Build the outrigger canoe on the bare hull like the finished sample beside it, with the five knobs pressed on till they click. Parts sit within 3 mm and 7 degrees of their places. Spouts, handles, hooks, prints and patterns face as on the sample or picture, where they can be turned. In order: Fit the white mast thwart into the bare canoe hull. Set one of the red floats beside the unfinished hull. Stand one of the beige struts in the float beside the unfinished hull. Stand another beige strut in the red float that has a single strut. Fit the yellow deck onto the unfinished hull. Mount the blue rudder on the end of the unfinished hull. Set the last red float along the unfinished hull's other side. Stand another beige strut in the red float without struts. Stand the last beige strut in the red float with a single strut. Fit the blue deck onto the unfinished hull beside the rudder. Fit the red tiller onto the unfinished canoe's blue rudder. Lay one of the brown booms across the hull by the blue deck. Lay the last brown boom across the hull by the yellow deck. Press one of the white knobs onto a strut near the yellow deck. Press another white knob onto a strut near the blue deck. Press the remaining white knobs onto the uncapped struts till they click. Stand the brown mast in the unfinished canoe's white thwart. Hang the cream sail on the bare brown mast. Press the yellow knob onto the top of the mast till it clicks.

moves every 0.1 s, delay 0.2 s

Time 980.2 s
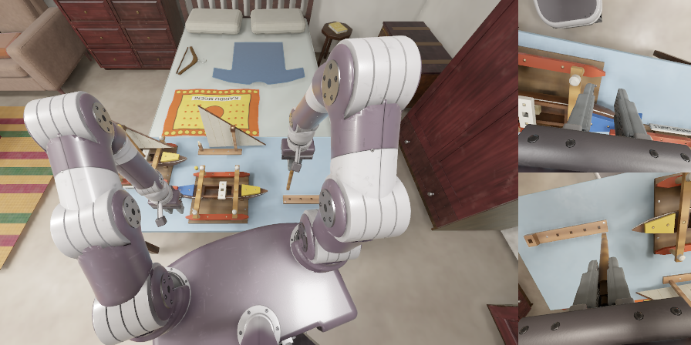C560 R523656350502600499400502498014e530541312 L423690324500600501400500499030e425563314 E482560

R444498501
R445497501
R445497500
R444498500
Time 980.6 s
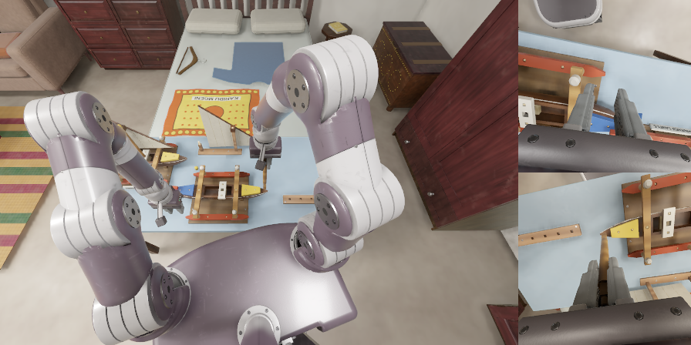C560 R499655351502600499400502498014e519543313 L423690324500600501400500499030e425563314 E482560

R444498500
R445499500
R450501501
R457504501
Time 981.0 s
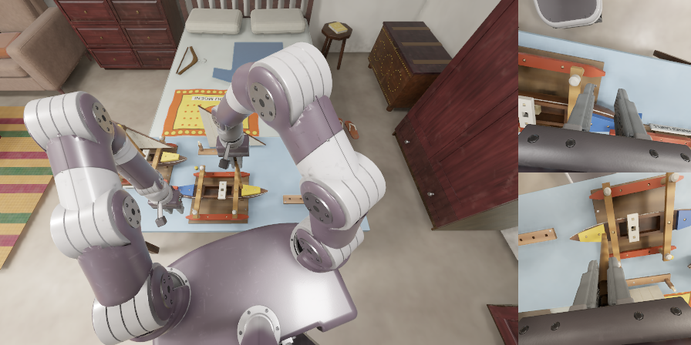C560 R478654351502600499400502498014e510546314 L423690324500600501400500499030e425563314 E482560

R468509500
R480511499
R491507500
hold
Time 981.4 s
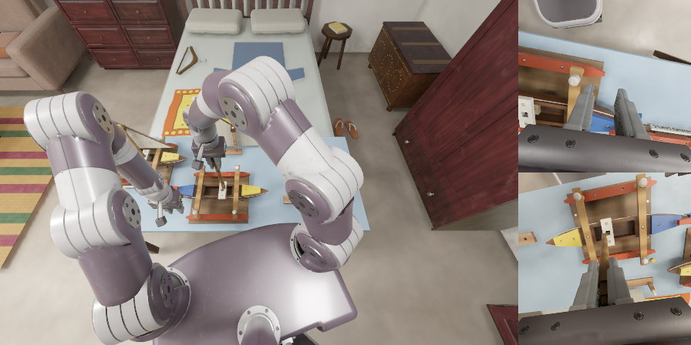C560 R461657352501600499400501498014e498553317 L423690324500600501400500499030e426563314 E482560

R501500499
hold
hold
hold
